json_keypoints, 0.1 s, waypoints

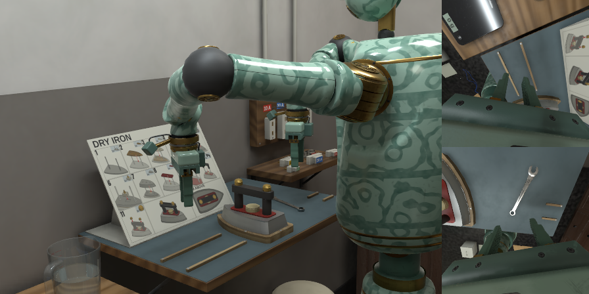R 338 -165 152, -1 0 -100, 17 -99 -1, 60. L 428 295 151, -1 -1 -100, 70 -71 0, 29. Base. Camera -249 1285 525, 49 -84 -21, -87 -50 -3
{"right": {"points": [338.9, -165.7, 272.0, 331.3, -125.8, 152.3, 344.5, -204.4, 151.8]}, "left": {"points": [428.8, 295.3, 271.3, 445.1, 277.3, 151.3, 410.8, 312.1, 151.4]}, "base": [0.0, 0.0, 0.000]}

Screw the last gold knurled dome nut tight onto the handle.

{"done": true}
